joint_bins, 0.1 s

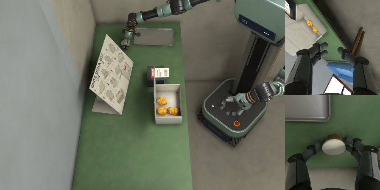R joints 39 46 18 36 -53 -91, 473 -748 802, 22 -23 -95, 71 70 0, 67, tips 0 -43 146, 12 41 146, -12 41 147. L joints 21 7 112 37 -103 -71, 556 157 1018, 38 -47 -79, 6 87 -49, 25, tips 0 22 145, 12 -20 147, -12 -20 147. Torso joints 749. Base. Camera 1362 468 2368, -35 -43 -83, -71 70 -6

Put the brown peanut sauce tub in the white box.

128 128 128 128 128 128 124 128 131 128 128 125 128 128 124 128 128 128 128 128 128 128 50 128 128 128 128 128 128 128 128 128 128 128 128 128
